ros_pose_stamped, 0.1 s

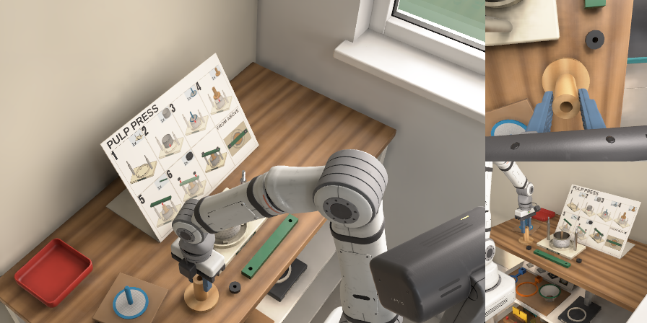R 425 88 877, -1 0 -100, -100 -3 1, 31. Base. Camera -70 598 2061, 40 -54 -74, -80 -60 1
pose: {position: {x: 0.4251, y: 0.0875, z: 0.8773}, orientation: {x: 0.717, y: -0.698, z: -0.002, w: 0.003}}
gripper: {position: 0.0312}
base: {forward: 0.0000, left: 0.0000, turn_left: 0.000}

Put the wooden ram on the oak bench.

pose: {position: {x: 0.4251, y: 0.0874, z: 0.8732}, orientation: {x: 0.717, y: -0.697, z: -0.001, w: 0.003}}
gripper: {position: 0.0225}
base: {forward: 0.0002, left: -0.0001, turn_left: 0.000}
